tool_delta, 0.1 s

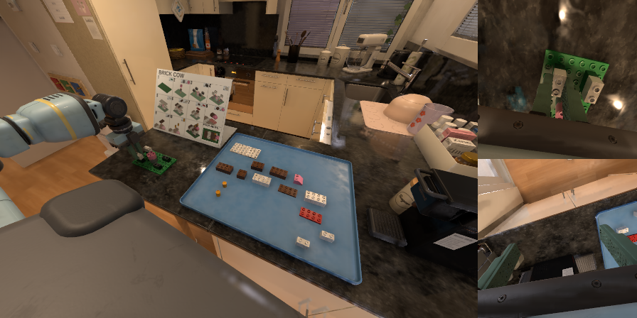R 353 218 -41, 0 100 0, -87 0 50, 110. L -414 432 490, 0 100 0, 42 0 91, 14. Base. Head 30 43. Camera 1386, 0 68 73, 100 0 0

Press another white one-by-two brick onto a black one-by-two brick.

R500500500 L500500500500500500515 B500500500
